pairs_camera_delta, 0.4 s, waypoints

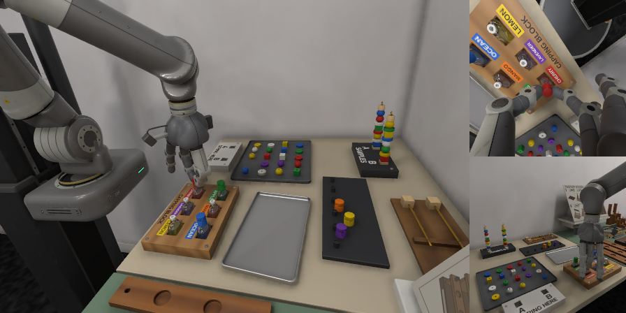R -101 54 647, 7 88 48, -55 -36 75, 14, tips 0 -20 175, 30 95 176, 0 17 177, -30 98 175. Base. Camera 391, -11 -90 -43

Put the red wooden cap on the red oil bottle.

position x=+0 y=+1 z=+0 rotation rx=+5.4 ry=+42.7 rz=+20.1 grip=-13 thumb thumb_x=+0 thumb_y=+10 thumb_z=-4 index index_x=+0 index_y=+0 index_z=+0 middle middle_x=+0 middle_y=-15 middle_z=-6 ring ring_x=+0 ring_y=+0 ring_z=+0 | base forward=+0 left=+0 turn_left=+0.0
